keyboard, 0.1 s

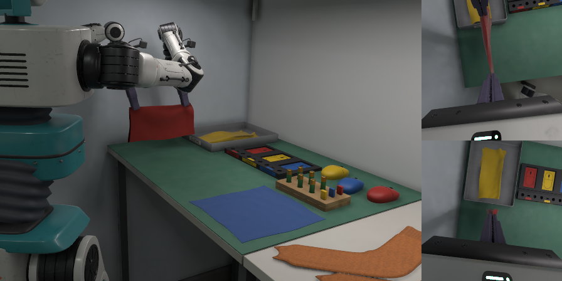R -88 300 1561, 22 97 13, 51 0 -86, 2. L -256 297 1461, 22 97 13, 51 0 -86, 3. Base. Camera 474, 1 27 96, 100 -2 0

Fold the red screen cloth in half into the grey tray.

R> x2 L> z3
